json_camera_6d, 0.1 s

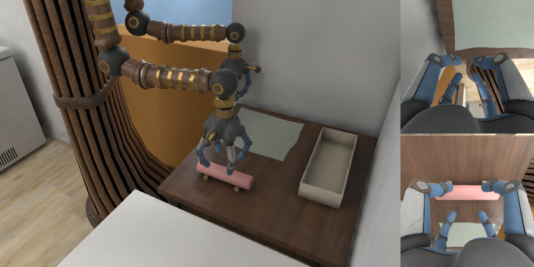R 79 86 1067, 4 81 58, -25 -56 79, 95, tips 0 -57 179, 57 0 179, 0 58 179, -57 0 179. L 154 -180 1457, 4 81 58, 23 56 -80, 44, tips 0 32 179, 32 0 179, 0 -32 179, -32 0 179. Base. Camera 1611, -4 -81 -58
{"right": {"position": [0.079, 0.086, 1.067], "rotation": [-0.967, 0.180, -0.181, -0.252, -0.557, 0.791], "gripper": 0.095, "thumb": [0.000, -0.057, 0.179], "index": [0.057, 0.000, 0.179], "middle": [0.000, 0.058, 0.179], "ring": [-0.057, 0.000, 0.179]}, "left": {"position": [0.154, -0.180, 1.457], "rotation": [0.973, -0.166, 0.162, 0.228, 0.559, -0.797], "gripper": 0.044, "thumb": [0.000, 0.032, 0.179], "index": [0.032, 0.000, 0.179], "middle": [0.000, -0.032, 0.179], "ring": [-0.032, 0.000, 0.179]}, "base": [0.000, 0.000, 0.000]}

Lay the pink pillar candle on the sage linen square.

{"right": {"position": [0.054, 0.094, 1.058], "rotation": [-0.977, 0.152, -0.148, -0.209, -0.559, 0.802], "gripper": 0.095, "thumb": [0.000, -0.057, 0.179], "index": [0.057, 0.000, 0.179], "middle": [0.000, 0.057, 0.179], "ring": [-0.057, 0.000, 0.179]}, "left": {"position": [0.148, -0.170, 1.444], "rotation": [0.982, -0.141, 0.127, 0.186, 0.566, -0.803], "gripper": 0.044, "thumb": [0.000, 0.032, 0.179], "index": [0.032, 0.000, 0.179], "middle": [0.000, -0.032, 0.179], "ring": [-0.032, 0.000, 0.179]}, "base": [0.005, -0.005, 0.039]}
